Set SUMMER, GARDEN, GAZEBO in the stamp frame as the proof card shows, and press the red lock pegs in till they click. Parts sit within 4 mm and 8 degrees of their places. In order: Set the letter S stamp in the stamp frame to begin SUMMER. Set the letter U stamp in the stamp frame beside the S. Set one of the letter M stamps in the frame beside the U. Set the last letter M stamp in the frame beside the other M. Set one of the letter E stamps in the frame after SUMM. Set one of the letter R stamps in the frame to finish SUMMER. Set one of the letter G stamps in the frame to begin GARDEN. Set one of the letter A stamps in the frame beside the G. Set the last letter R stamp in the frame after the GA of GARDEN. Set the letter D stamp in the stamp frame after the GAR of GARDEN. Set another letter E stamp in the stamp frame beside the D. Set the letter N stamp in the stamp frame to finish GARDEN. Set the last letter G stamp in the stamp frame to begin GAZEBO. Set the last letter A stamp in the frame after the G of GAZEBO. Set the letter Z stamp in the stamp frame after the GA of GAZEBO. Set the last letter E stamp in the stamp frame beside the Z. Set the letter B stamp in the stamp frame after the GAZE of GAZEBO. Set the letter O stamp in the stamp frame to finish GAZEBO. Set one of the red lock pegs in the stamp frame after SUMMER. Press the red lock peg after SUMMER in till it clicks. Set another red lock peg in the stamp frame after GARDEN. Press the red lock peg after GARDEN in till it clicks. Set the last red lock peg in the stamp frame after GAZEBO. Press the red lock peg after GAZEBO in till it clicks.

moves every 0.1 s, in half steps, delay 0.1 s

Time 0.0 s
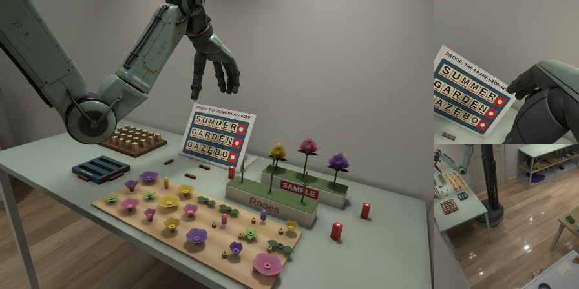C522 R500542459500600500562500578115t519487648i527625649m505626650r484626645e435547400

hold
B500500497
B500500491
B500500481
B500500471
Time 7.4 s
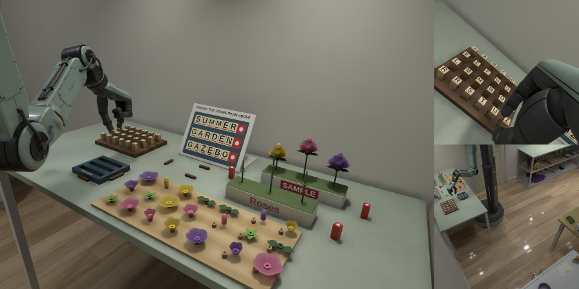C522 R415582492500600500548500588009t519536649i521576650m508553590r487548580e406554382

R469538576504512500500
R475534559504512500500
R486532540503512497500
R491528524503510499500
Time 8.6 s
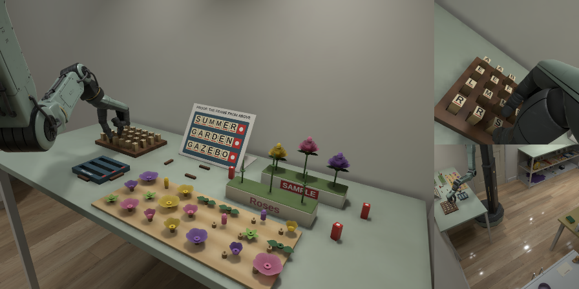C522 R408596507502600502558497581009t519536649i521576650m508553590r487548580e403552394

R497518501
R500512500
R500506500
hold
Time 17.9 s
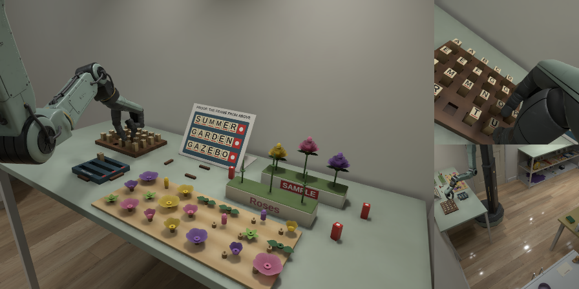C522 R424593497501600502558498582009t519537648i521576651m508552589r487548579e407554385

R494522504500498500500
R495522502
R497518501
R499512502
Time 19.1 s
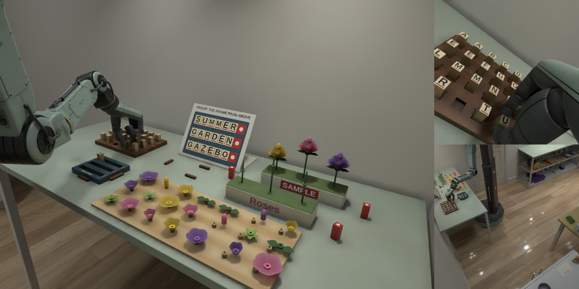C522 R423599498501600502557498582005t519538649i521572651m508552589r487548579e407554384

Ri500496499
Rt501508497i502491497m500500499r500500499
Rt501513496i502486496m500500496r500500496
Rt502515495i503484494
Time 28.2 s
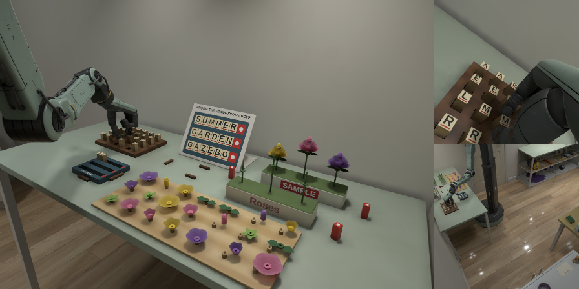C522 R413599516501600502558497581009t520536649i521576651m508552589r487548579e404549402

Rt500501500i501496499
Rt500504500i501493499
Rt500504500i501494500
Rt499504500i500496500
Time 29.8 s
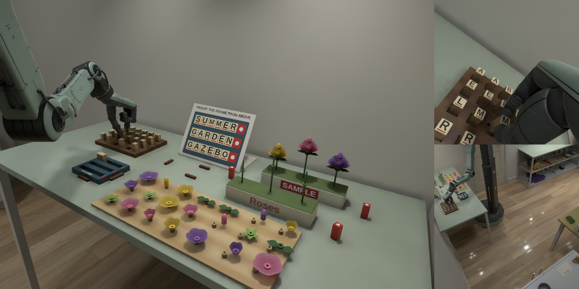C522 R413592516501600502558497581002t519540648i521570650m508552578r487550570e404549403

R500478500
R500490500m500501499r500501499
R500496500
hold
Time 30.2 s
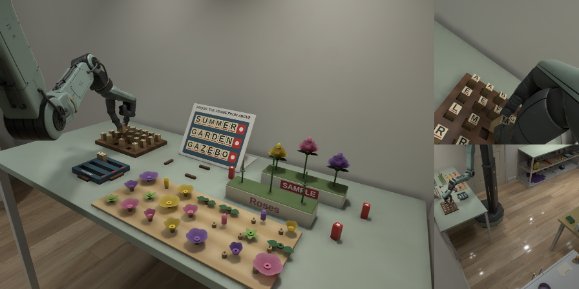C522 R413588516501600502558497581002t519540648i521570650m508554576r487551568e404549403

hold
R501488487503500499500
R503478470505500498500
R506478450505502498500
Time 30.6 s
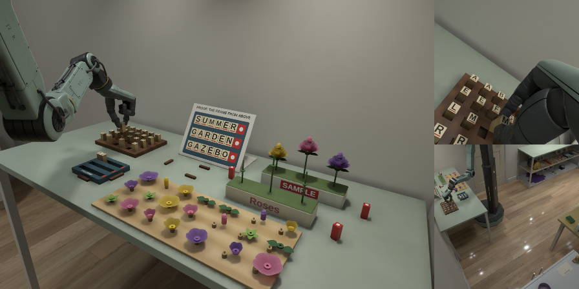C522 R413586514502600504558496581003t519540648i521570650m508554576r486551568e404549402

R509484429
R510492412501502498500
R509500399499502497500
R509506394497502497500
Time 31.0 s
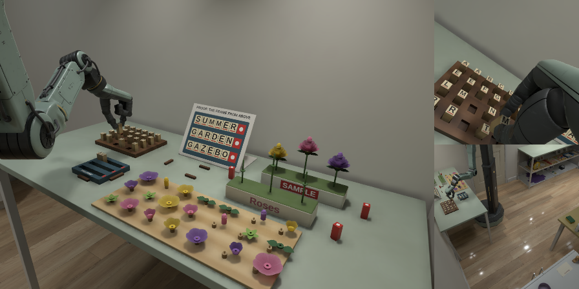C522 R415583495504600506559493580003t519540648i521570650m508554576r486551568e405554383

R509510394495500497500
R505518403495500497500
R502524415
R497530435495498502500
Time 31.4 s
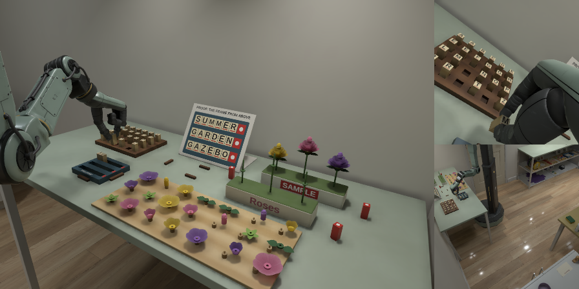C522 R417586474506600504559493580003t519540648i521570650m508554576r486551568e407556362

R492534455496496505500
R490534473497498505500
R492530488
R495518497498500504500
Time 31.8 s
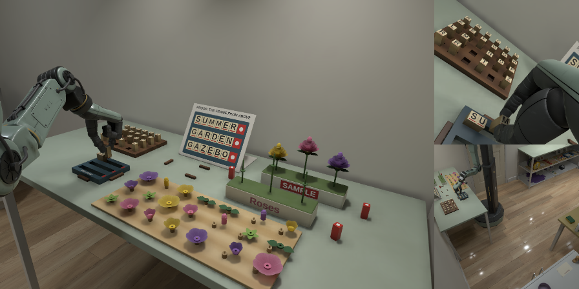C522 R415593467503600502558497581003t519540648i521570650m508554576r486551568e408555355

R498506499499500502500
hold
hold
R499500502
R498502504499502502500
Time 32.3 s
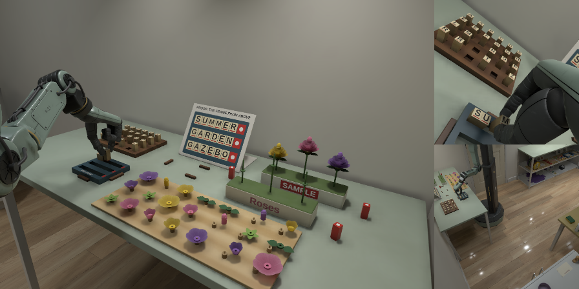C522 R415594467502600502558497581003t519540648i521570650m508554576r486551568e408555354

R495504506498506504500
R495506506498506504500
R496508505499504502500
R497510501
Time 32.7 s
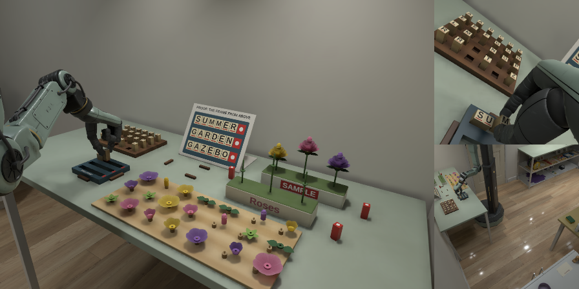C522 R414595468500600501561500579003t519540648i521570650m508554576r486551568e407555357

R500510500t503513496
R500512500
R500512500
R498510499
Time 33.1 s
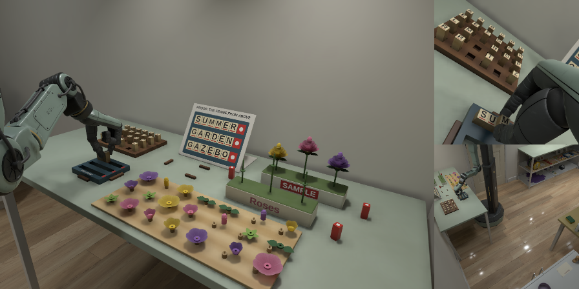C522 R414597468500600501561500579003t520540648i521570650m508554576r486551568e408555356

R500510500
R500512500
R500510500
hold
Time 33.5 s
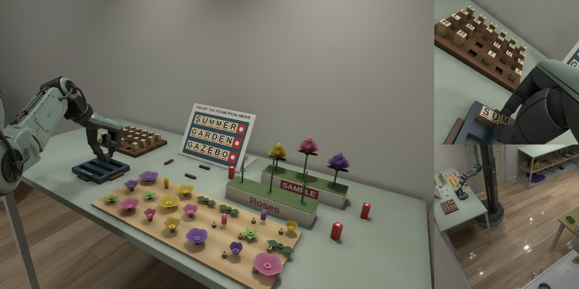C522 R413600468500600501561500579003t520540648i521570650m508554576r486551568e408555356

hold
Rt502511497i502489496
Rt501504499i501496499
R500500500t500499500i500501500
hold
Rt500499500i500501500
Ri500501500
Rt500498500i499502500
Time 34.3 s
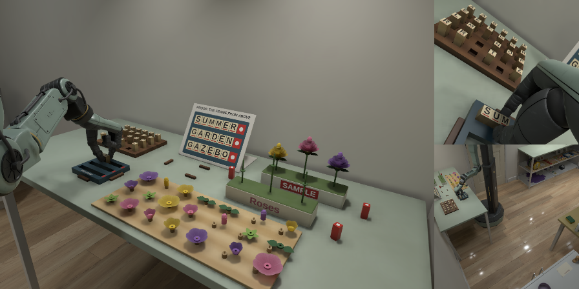C522 R413600468500600501561500579006t520538649i522572650m508554576r486551568e408555356

Rt500497500i499503500
Rt500498500m500500501r500500501
Ri500502500m500501504r500498505
Rm500498508r500497508
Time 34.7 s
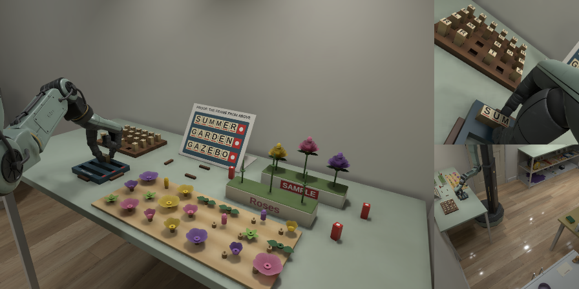C522 R413600468500600501561500579010t520536649i521575650m508554577r486551568e408555356

Ri500501500m500496507r500498508
R500498500m499499507r500499506
Rm499500506
R500496500m500501504r500500502
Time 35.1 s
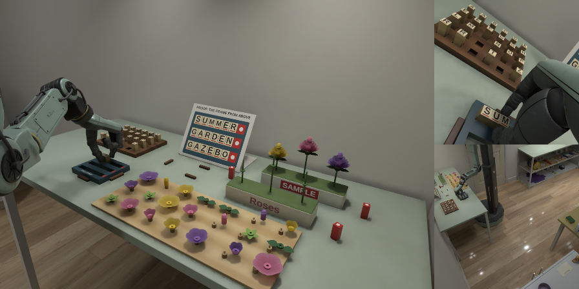C522 R413600468500600501561500579009t520536648i521576650m508552586r487548578e408555356

R500490500
R500484500m500500501
R500476500
R499470502
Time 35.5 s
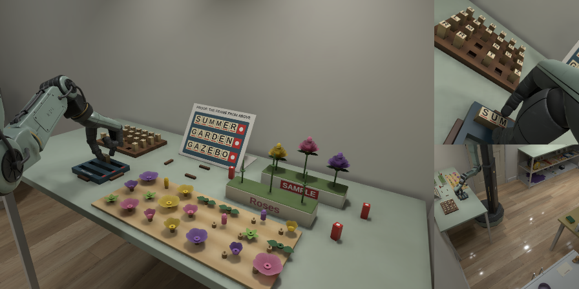C522 R413597468500600501561500579009t520536648i521576650m508552589r487548579e408555356

R497468521
R495466544502500501500
R491470573503500499500
R489480596503498497500
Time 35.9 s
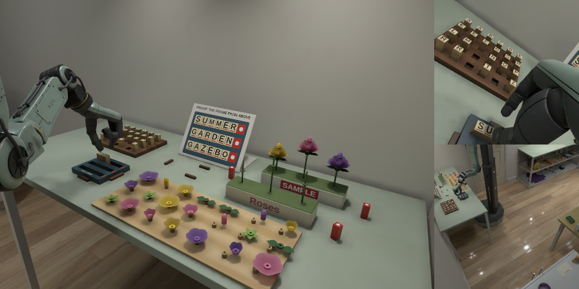C522 R413591473499600502561499579009t520536648i521576650m508552589r487548579e407556362

R485488612
R486492617503498499500
R485496612504498500500
R486502602504496500500
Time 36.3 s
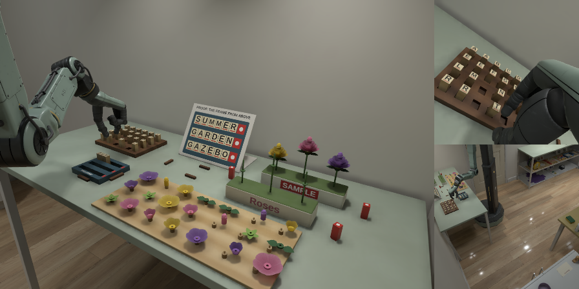C522 R410588496501600503560497580009t520536648i521576650m508552589r487548579e404554385

R488508587
R491514571500498500500
R493518549498498499500
R495520531498500499500
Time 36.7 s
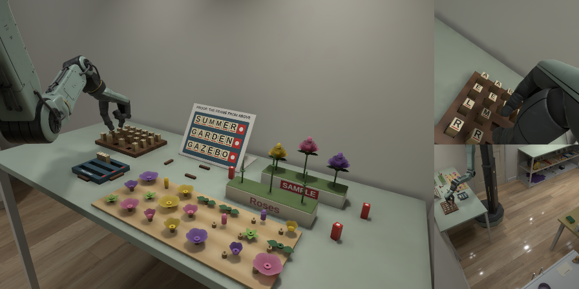C522 R407590517501600503558497581009t520536648i521576650m508552589r487548579e402548405

R498516514498500499500
hold
hold
hold
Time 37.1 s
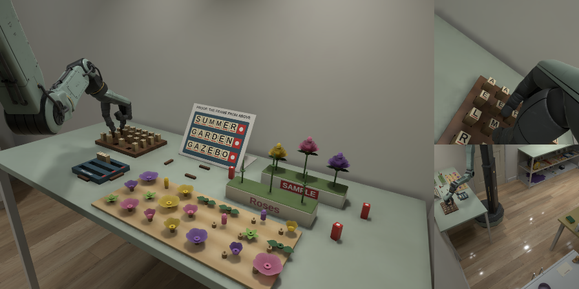C522 R407592520501600502558498581009t520536648i521576650m508552589r487548579e402547407

hold
hold
R497508503
R494518504500498500500
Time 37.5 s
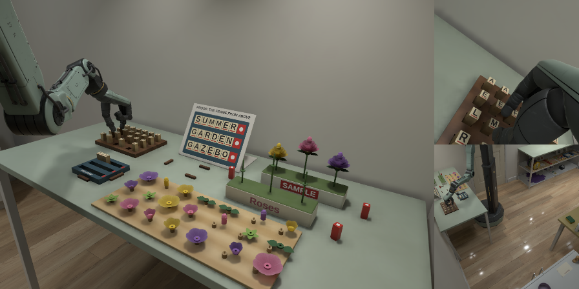C522 R407593520501600502558497581009t520536648i521576650m508552589r487548579e402547407

R494522504
R497522503
R497518501
R500512500
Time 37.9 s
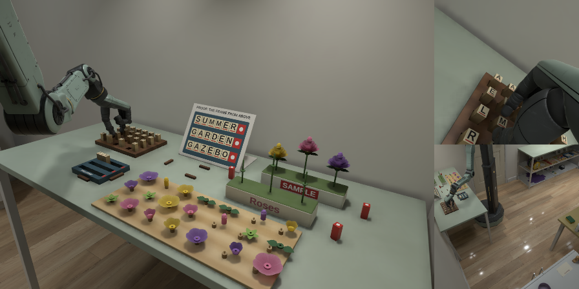C522 R405598521501600502557498582009t520536648i521576650m508552589r487548579e401547407

R500506500
hold
hold
Rt500501500i500498500
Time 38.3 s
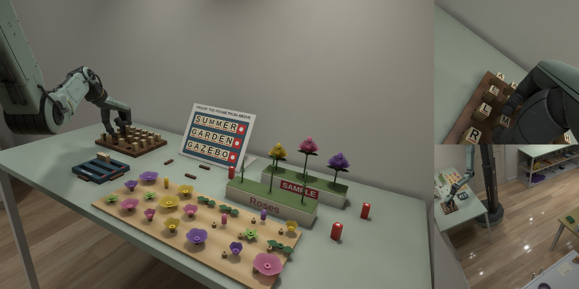C522 R405599521501600502557498582009t520536648i521576650m508552589r487548579e401547407

Rt499504500i500495500
Ri500494500
Rt500504500i501494500
Rt500501500i500498500
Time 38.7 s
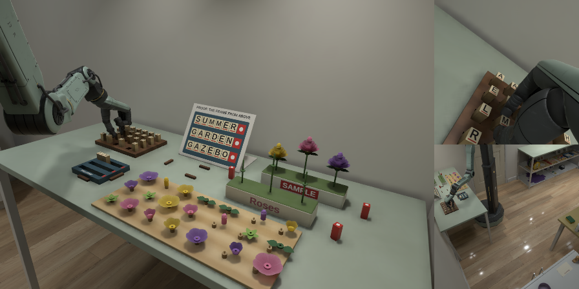C522 R405599521501600502557497582004t519539649i521572651m508552589r487548579e401547407

Rt501505499i501494498m500500499
Rt501510497i502489496m500500497r500500497
Rt502515496i503486495m500500496r500500496
Ri502487495m500500496
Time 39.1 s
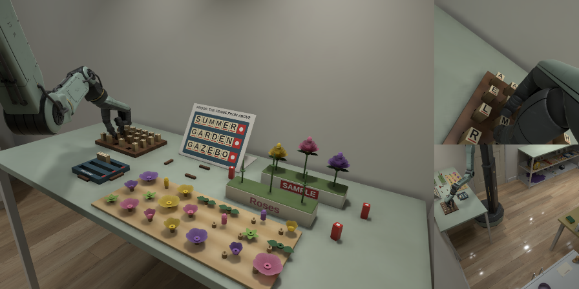C522 R405599521501600502557498582002t519540649i522569650m508552587r487548577e401547407

R501496498t502515495i502486495m500500496r500500497
R501490498m500500496r500500497
R500482500m500500496r500500497
R500474500m500500496r500501497
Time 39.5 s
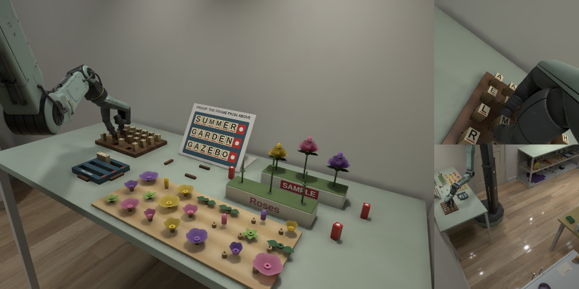C522 R405597521501600502557498582002t519540648i522570650m508552582r487548573e401547407

R500464500
R500462500m500500497r500501497
R500468500
R500478500m500501497r500501498
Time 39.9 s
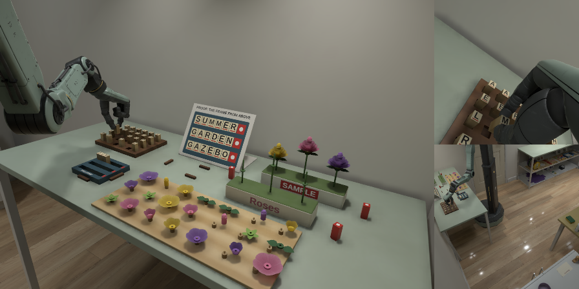C522 R405590521501600502557497582002t519540648i522570650m508552578r487550570e401547408

R500488500
Rt502514496m500501499r500502499
hold
hold
R505488485504500500500
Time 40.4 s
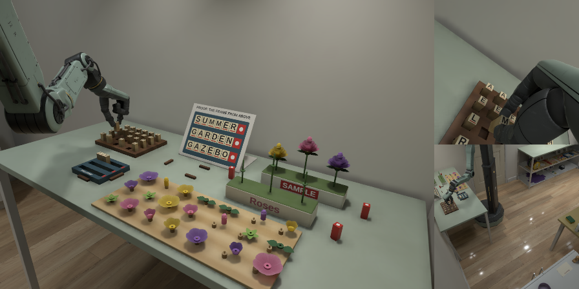C522 R405588521501600502557498582002t519540648i522570650m508554576r487552568e401547408

R509476467507498499500
R516478441
R522484420503500499500
R528492401501502498500
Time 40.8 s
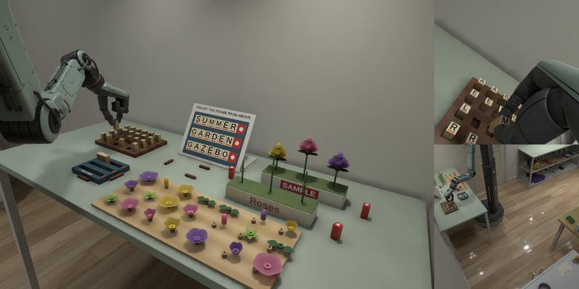C522 R408583512502600506557494582002t519540648i522570650m508554576r487552568e403550400

R530498388499502497500
R530504384497502497500
R530508384495502496500
R527514389495502497500
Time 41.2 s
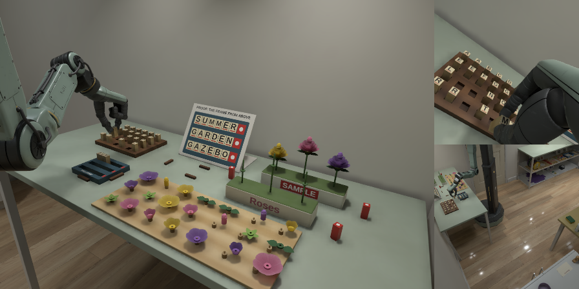C522 R415583488504600506558493581002t519540648i522570650m508554576r487552568e405555378

R521520402495502497500
R512530422496500500500
R505538443495500502500
R500540467496500505500
